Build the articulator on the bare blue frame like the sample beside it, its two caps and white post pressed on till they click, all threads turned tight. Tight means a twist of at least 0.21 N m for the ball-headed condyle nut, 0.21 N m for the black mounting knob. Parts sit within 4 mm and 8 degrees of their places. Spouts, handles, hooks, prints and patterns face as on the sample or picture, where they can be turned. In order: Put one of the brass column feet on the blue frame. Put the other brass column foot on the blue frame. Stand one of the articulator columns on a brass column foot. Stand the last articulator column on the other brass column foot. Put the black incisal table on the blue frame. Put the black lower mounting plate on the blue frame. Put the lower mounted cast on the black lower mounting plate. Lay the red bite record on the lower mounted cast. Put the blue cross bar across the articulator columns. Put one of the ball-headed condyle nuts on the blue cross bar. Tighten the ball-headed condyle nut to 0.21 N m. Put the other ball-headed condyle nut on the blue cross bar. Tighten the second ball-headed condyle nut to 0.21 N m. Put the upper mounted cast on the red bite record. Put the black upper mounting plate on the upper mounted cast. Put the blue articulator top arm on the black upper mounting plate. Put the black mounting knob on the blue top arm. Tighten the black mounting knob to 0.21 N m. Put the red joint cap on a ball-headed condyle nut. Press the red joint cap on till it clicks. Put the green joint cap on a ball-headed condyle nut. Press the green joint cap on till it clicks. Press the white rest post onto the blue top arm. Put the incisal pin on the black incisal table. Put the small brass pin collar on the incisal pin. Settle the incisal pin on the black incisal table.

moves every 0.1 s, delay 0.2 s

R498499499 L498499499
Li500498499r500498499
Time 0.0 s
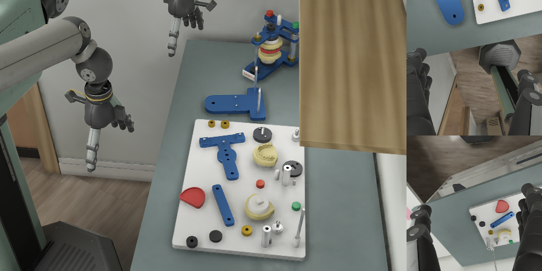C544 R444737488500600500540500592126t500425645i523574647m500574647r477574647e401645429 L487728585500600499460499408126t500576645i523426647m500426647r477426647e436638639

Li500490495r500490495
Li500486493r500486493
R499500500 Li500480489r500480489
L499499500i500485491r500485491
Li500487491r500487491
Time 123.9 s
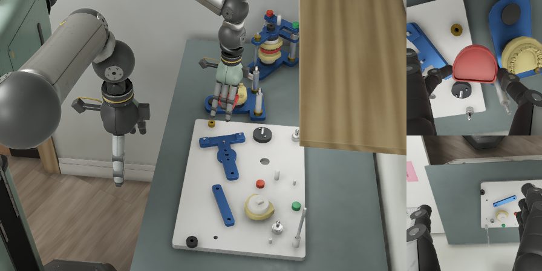C544 R461711456500600500510500600126t500425645i523574647m500574647r477574647e441620386 L524777581502600501528498596063t500542645i523414642m500462646r477421645e462680613

L512498536501482499500
L507504523501488499500
L503508512500494500500
L500506503500498500500
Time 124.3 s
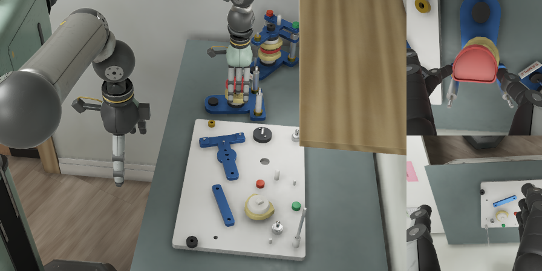C544 R461711456500600500510500600126t500425645i523574647m500574647r477574647e441620386 L529777597501600502500498600063t500542645i523414642m500462646r477421645e462679613

L499501500
hold
hold
hold
hold
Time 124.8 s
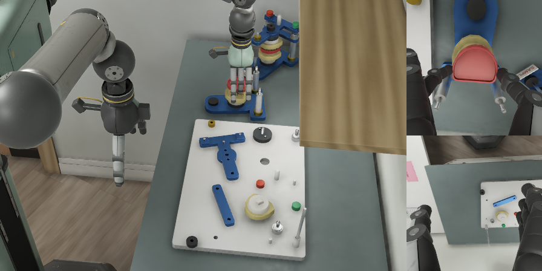C544 R461711456500600500510500600126t500425645i523574647m500574647r477574647e441620386 L530779598501600502498498600063t500542645i523414642m500462646r477421645e462680612

hold
L498498498
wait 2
L499499499
hold
L499500499499499501500
L500501499498499502500
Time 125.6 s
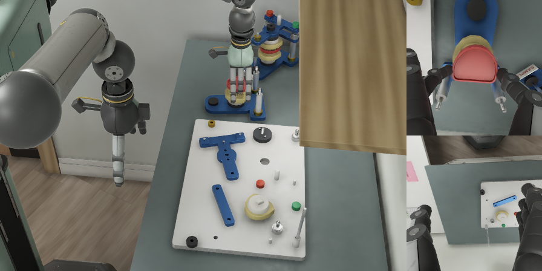C544 R461711456500600500510500600126t500425645i523574647m500574647r477574647e441620386 L530779598501600502498498600063t500542645i523414642m500462646r477421645e462680612

L500502498498499502500
L499503499
L499503499
L498503499
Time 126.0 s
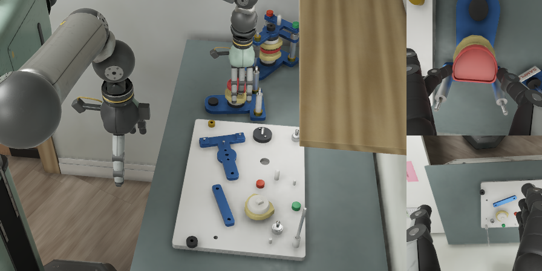C544 R461711456500600500510500600126t500425645i523574647m500574647r477574647e441620386 L530780598499600500497500600063t500542645i523414642m500462646r477421645e464681610

L498503499
L498503500
hold
hold
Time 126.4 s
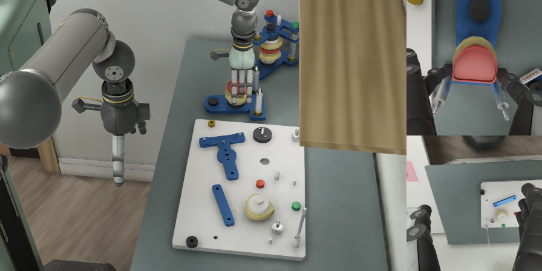C544 R461711456500600500510500600126t500425645i523574647m500574647r477574647e441620386 L530782598499600500497500600063t500542645i523414642m500462646r477421645e464682610

hold
Lt500494500i500499499m500509499
Lt500499500i500499500m500501500
L499498499t500501500m500499500
Li500499499
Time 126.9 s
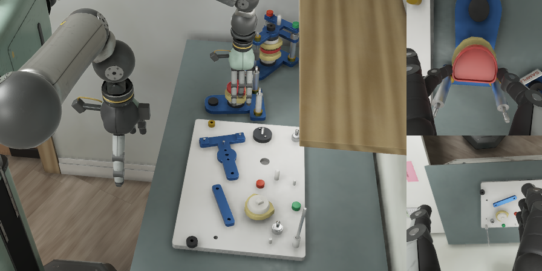C544 R461711456500600500510500600126t500425645i523574647m500574647r477574647e441620386 L530782598499600500497500600064t500543645i523415643m500461647r477421645e464682610

Lt500501500m500499500
Lt500501500i500498499m500499500r500498499
Lt500505500i500497499m500495500r500497499
Lt500507500i500491494m500493500r500487493
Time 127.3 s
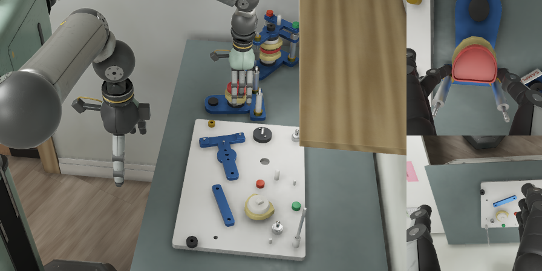C544 R461711456500600500510500600126t500425645i523574647m500574647r477574647e441620386 L530782598499600500497500600068t500544645i523413641m500459647r477421645e464682610

Lt500506500r500484489
Lt500503500i500489491r500487491
L499498499
L499492499i500493494r500494496
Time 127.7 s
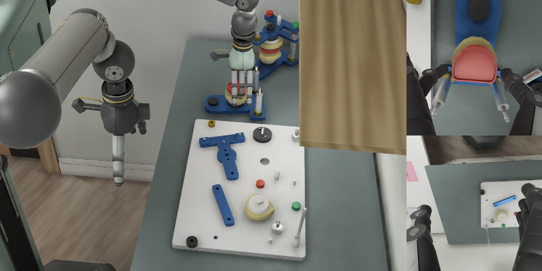C544 R461711456500600500510500600126t500425645i523574647m500574647r477574647e441620386 L530782598499600500497500600080t500550645i523405636m500453647r477407637e464682610

L498485497500501500500i500493494r500495496
L497480487500504500500i500493494e503486500
L496479476500507500500i500496496r500494495e504481498
L493486462500511500500e507484494
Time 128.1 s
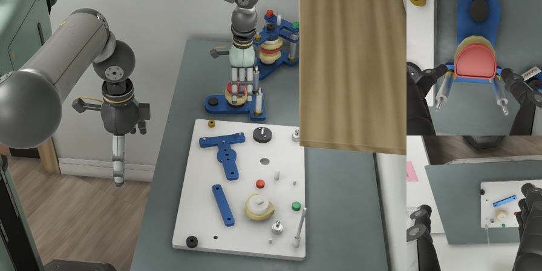C544 R461711456500600500510500600126t500425645i523574647m500574647r477574647e441620386 L530777596499600499500501600080t500550645i523399631m500452647r477402633e463678611

L492496452500514500500e512493488
L492502447500517500500
L492504447500518500500
L491505447500519500500
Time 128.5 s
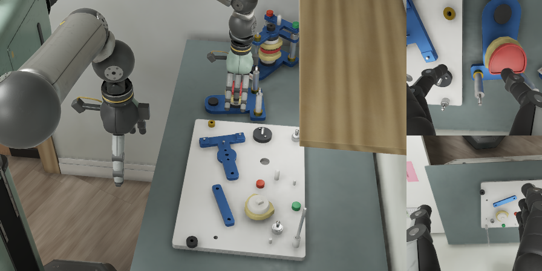C544 R461711456500600500510500600126t500425645i523574647m500574647r477574647e441620386 L527774577499600500520500598080t500550645i523397629m500452647r477398630e467674608

L491505447500520500500
L491506447499521500500
L491506446499522499500
L492505447499522499500e517502469
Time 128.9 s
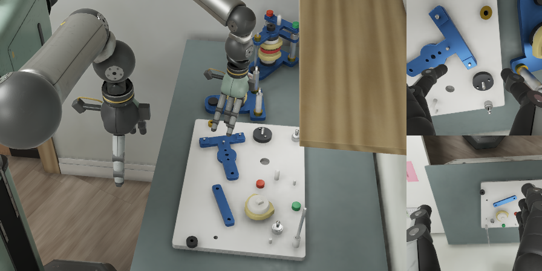C544 R461711456500600500510500600126t500425645i523574647m500574647r477574647e441620386 L523777554499600500548500587080t500550645i523397629m500452647r477398629e473676598

L492505447499521500500e518501464
L492505447500521500500
L491506448500521500500
L492505447499520499500
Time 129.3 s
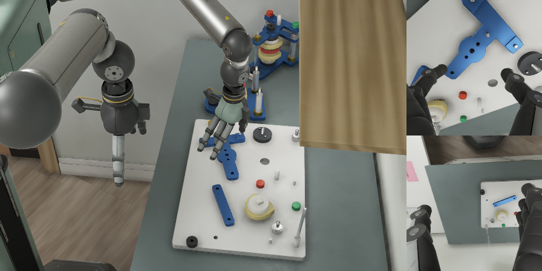C544 R461711455500600500510500600126t500425645i523574647m500574647r477574647e441620386 L520780530499600500574501567080t500550645i523397629m500452647r477398629e480677584

L492505447499519499500
L492505448499518500500
L492506450499516500500
L493507457499513500500
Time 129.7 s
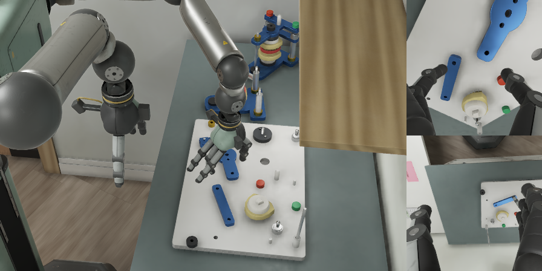C544 R461711455500600500510500600126t500425645i523574647m500574647r477574647e441620386 L516783507500600499590501543080t500550645i523397629m500452647r477398629e484680566

L493508464499511500500e502504464
L496510478500507499500
L498510489500503499500
L498507497
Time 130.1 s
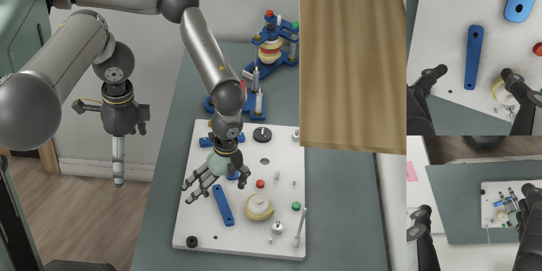C544 R461711455500600500510500600126t500425645i523574647m500574647r477574647e441620386 L514787491500600499596501527080t500550645i523397629m500452647r477398629e485682552

hold
hold
hold
hold
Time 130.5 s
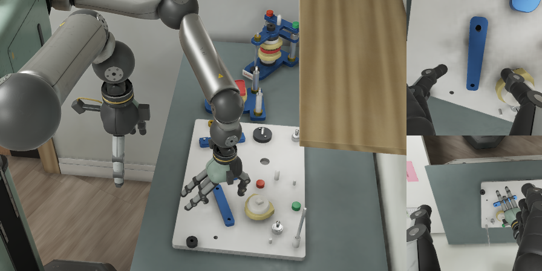C544 R461711455500600500510500600126t500425645i523574647m500574647r477574647e441620386 L513789490500600499596501527080t500550645i523397629m500452647r477398629e484683550

hold
L499499502
hold
L499500502
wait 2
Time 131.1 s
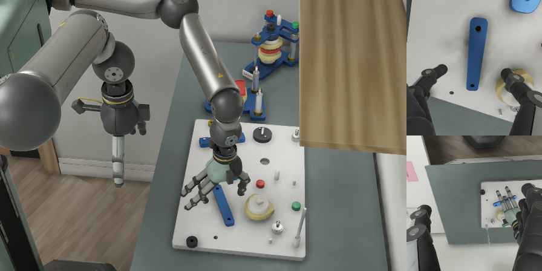C544 R461711455500600500510500600126t500425645i523574647m500574647r477574647e441620386 L513789490500600499596501527080t500550645i523397629m500452647r477398629e484683551

hold
Lt500497500m500503500
Lt500493500m500507500
Lt500490500m500510500
L499499501500501500500t500490500m500511500
Lt500492500m500512500
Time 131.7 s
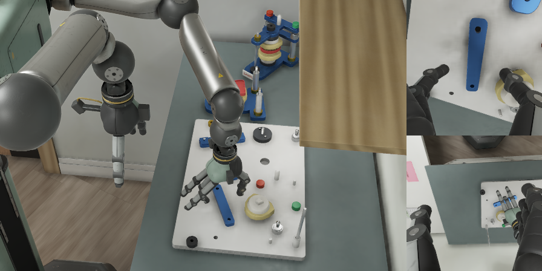C544 R461711455500600500510500600126t500425645i523574647m500574647r477574647e441620386 L513789491500600499596501527069t500545645i523397629m500458647r477398629e484683551

Lt500492500m500512500
L499503500t500491500m500505500
L499508500500500499500t500495500m500505500
L498513501t500495500
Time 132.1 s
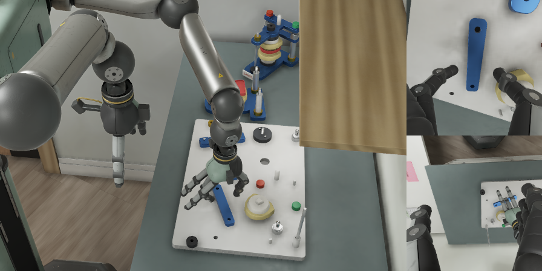C544 R461711455500600500510500600126t500425645i523574647m500574647r477574647e441620386 L514790491500600499597501526047t500535645i523397629m500470647r477398629e484683550

L498513501t500499500m500502500
L499510501t500495499i500502502m500507498r500501501
L499508501t500498500i500500501m500501500r500500499
Lt500497500m500502500
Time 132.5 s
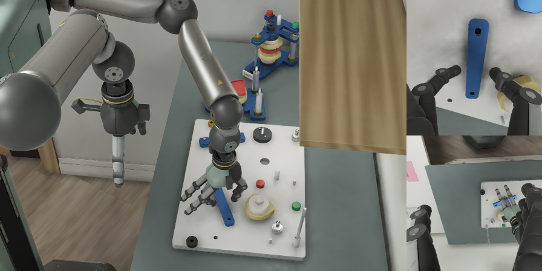C544 R461711455500600500510500600126t500425645i523574647m500574647r477574647e441620386 L513795491500600499597500526040t500532645i523398629m500474646r477398629e484687549

L499500501m500497501
hold
Li500498498r500498498
Lt500498500i500498498m500502500r500496496
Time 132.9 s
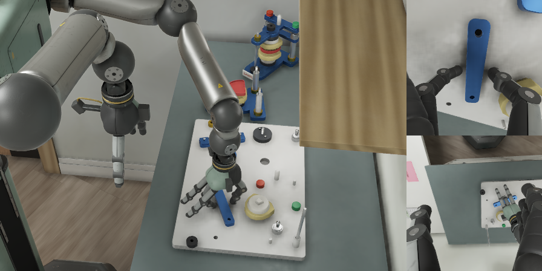C544 R461711455500600500510500600126t500425645i523574647m500574647r477574647e441620386 L513796491500600499597500526038t500529645i523399631m500473647r477402633e483687549

Lt500495500m500505500
Lt500495500m500505500
Lt500495500m500505500
Lt500495500i500498498m500505500
Lt500495500m500505500
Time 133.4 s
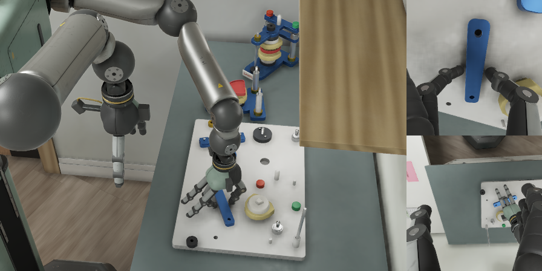C544 R461711455500600500510500600126t500425645i523574647m500574647r477574647e441620386 L513796491500600499597500526028t500524645i523399631m500478647r477402633e483687549

Lt500495500m500505500
Lt500497499m500506498r500496496
Lt500490496i500501500m500517493r500498498
Lt500483493i500503503m500526488r500501501
Lt500481492i500506505m500528486r500504503
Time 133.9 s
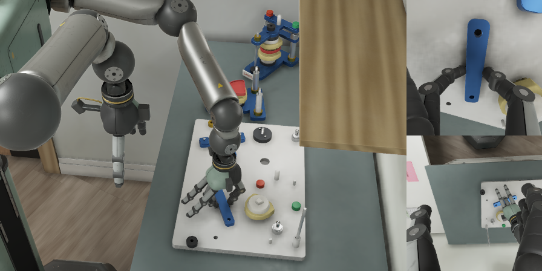C544 R461711455500600500510500600126t500425645i523574647m500574647r477574647e441620386 L513796491500600499597500526022t500521645i523401632m500482647r477402634e483687549

L499498501t500481492i500506504m500528486r500505504
L499497501i500506504m500528487r500505504
L500491502i500504503r500505504
L501485506i500506504r500503502
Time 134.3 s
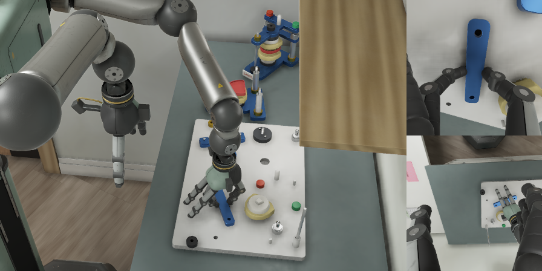C544 R461711455500600500510500600126t500425645i523574647m500574647r477574647e441620386 L513796491500600499597500526020t500520644i523409638m500482646r477407638e483687549

L503482518500501499500
L506482530500502500500i500502501
L510482542500502500500i500501501r500499499
L512484549500502500500i500502501
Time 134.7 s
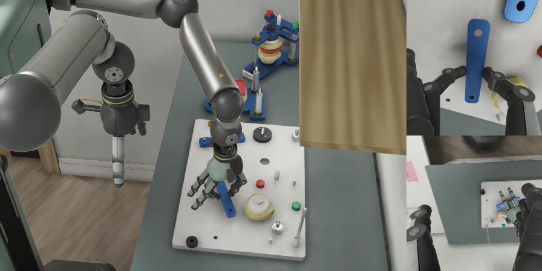C544 R461711455500600500510500600126t500425645i523574647m500574647r477574647e441620386 L516789498501600499597499525020t500520644i523414642m500482646r477413641e485682557

L513484553500503500500
L512483552500504501500i500499500r500497498e495483534
L513483552500504500500i500501500e494483532
L513484551500503500500e492485530
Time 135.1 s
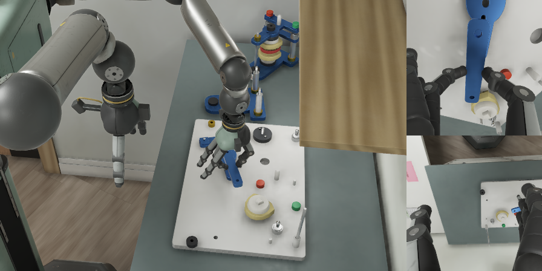C544 R461711455500600500510500600126t500425645i523574647m500574647r477574647e441620386 L522782520501600499598500520020t500520644i523415642m500482646r477415643e483676574

L512484551501503500500
L513483551501504500500i500503501
L513483551500504500500i500504502
L513483552500504500500
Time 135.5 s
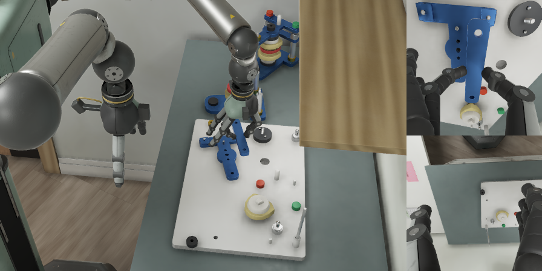C544 R461711455500600500510500600126t500425645i523574647m500574647r477574647e441620386 L528776542501600499599499515020t500520644i523417643m500482646r477415642e479669588

L512483551500504500500i500504502
L512484551501503500500
L513484551501503500500
L513483551500503500500
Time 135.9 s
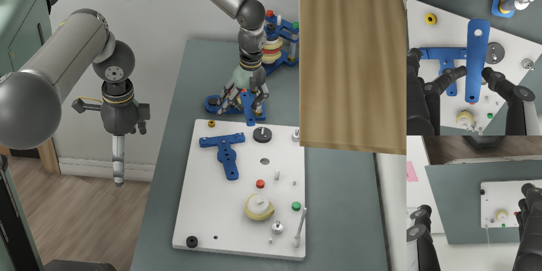C544 R461711456500600500510500600126t500425645i523574647m500574647r477574647e441620386 L535769565501600499600499509020t500520644i523422645m500482646r477414642e474665597

L512483550500503500500
L512486550501503500500
L511493543501503499500
L509502535500502499500
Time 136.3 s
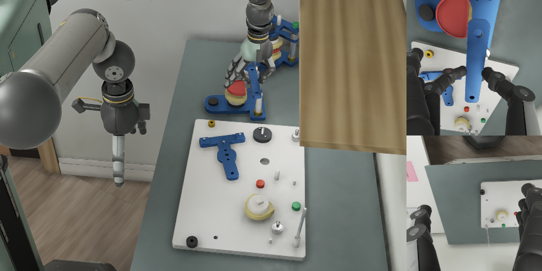C544 R461711456500600500510500600126t500425645i523574647m500574647r477574647e441620386 L541763588500600499600500504020t500520644i523422645m500482646r477414642e472663600

L505510522
L502513508
L499509501
hold
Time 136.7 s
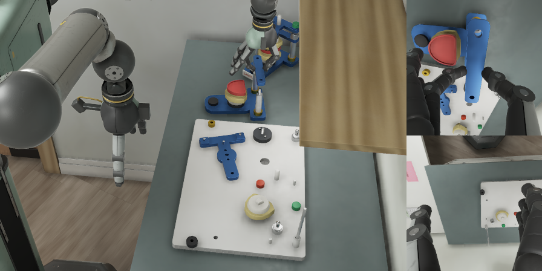C544 R461711456500600500510500600126t500425645i523574647m500574647r477574647e441620386 L545767598501600499600499502020t500520644i523422645m500482646r477414642e474666598

hold
hold
hold
hold
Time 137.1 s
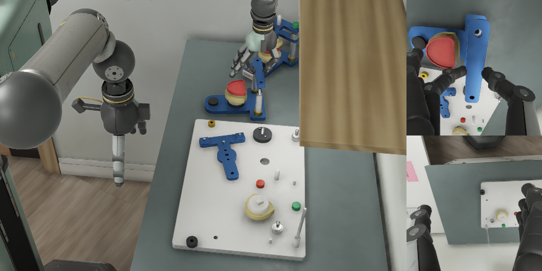C544 R461711456500600500510500600126t500425645i523574647m500574647r477574647e441620386 L545767599501600499600499502020t500520644i523422645m500482646r477414642e474667598

L498499498
hold
L497498498
hold
hold
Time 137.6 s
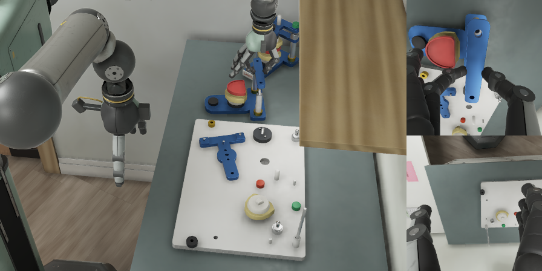C544 R461711456500600500510500600126t500425645i523574647m500574647r477574647e441620386 L544768598501600499600499502020t500520644i523422645m500482646r477414642e474667598

hold
L499499499500501500500
L499501499500501501500
L498502499
L498503499
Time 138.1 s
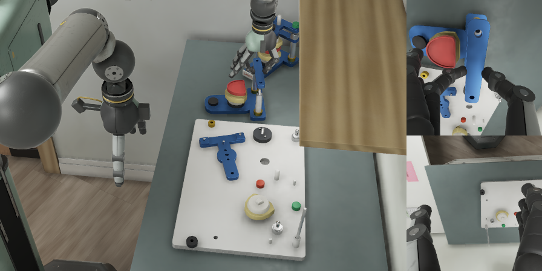C544 R461711456500600500510500600126t500425645i523574647m500574647r477574647e441620386 L545768598501600499600499502020t500520644i523422645m500482646r477414642e474667597

L498503499
L498502499
L498501499
L498502499
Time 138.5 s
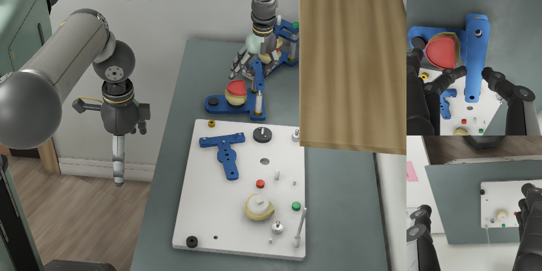C544 R461711456500600500510500600126t500425645i523574647m500574647r477574647e441620386 L544770598500600499600500501020t500520644i523422645m500482646r477414642e474668597

L498502499
hold
L499499499
hold
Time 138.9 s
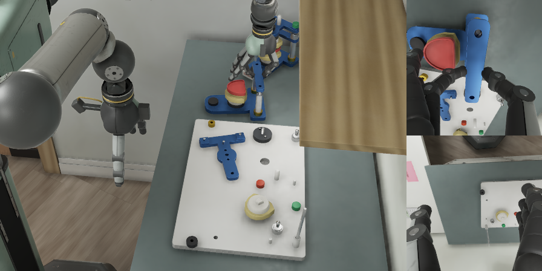C544 R461711456500600500510500600126t500425645i523574647m500574647r477574647e441620386 L544771598500600499600500502020t500520644i523422645m500482646r477414642e474669597

hold
hold
L498502499
L498506499
L498506499
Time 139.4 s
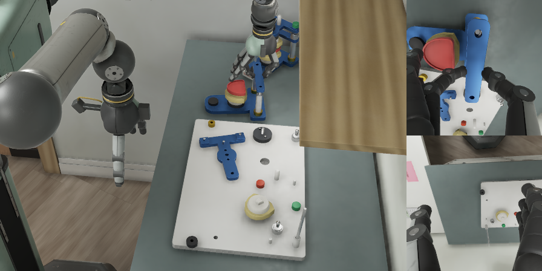C544 R461711456500600500510500600126t500425645i523574647m500574647r477574647e441620386 L545771598500600499600500502020t500520644i523422645m500482646r477414642e475670596

L498504499
L498502499
hold
hold
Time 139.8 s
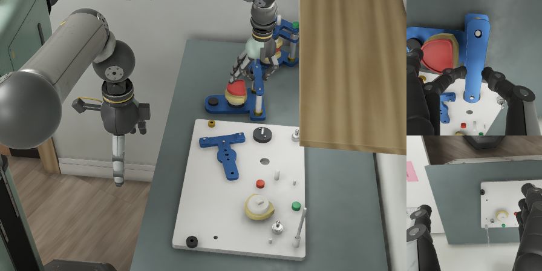C544 R461711456500600500510500600126t500425645i523574647m500574647r477574647e441620386 L544775598500600499600500502020t500520644i523422645m500482646r477414642e475671596

hold
L498501499501500501500
L499504499
hold
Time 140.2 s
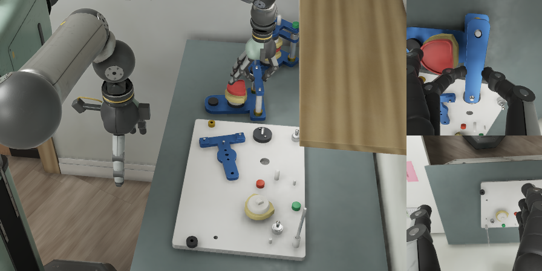C544 R461711456500600500510500600126t500425645i523574647m500574647r477574647e441620386 L544775598499600500600501502020t500520644i523422645m500482646r477414642e475672595

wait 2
L498499499500500500500t500486495m500522491r500498499
L498498499t500495499m500508498r500499500
Lt500501500m500500501
Lm500499500
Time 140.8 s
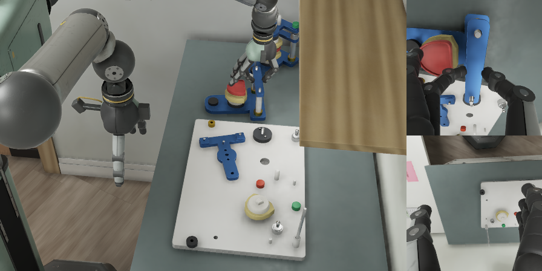C544 R461711456500600500510500600126t500425645i523574647m500574647r477574647e441620386 L545776598499600500600501502020t500520644i523422645m500482646r477413641e476673593

L498499499t500501499
Lm500500499
Lt500503500i500498499m500497499r500498499
Lt500507500i500491495m500492499r500493495
Lt500508501i500486492m500491500r500494496
